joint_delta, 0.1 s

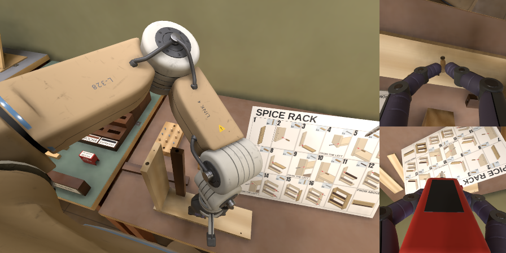R joints 141 7 -112 74 -85 39 69, 448 -149 444, 25 1 -97, 10 99 3, 34, tips 0 -26 145, 0 25 146. L joints 94 -6 -119 114 -66 -11 147, 251 85 61, 5 5 -100, -49 87 2, 3, tips 0 11 146, 0 -9 146. Torso joints 530. Base. Camera 87 40 618, 57 35 -74, 52 -86 0

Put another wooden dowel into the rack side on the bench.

R501499500499499502499485t500540480i500448465 L491517497488516505469497t500494497i500510496 B500500500
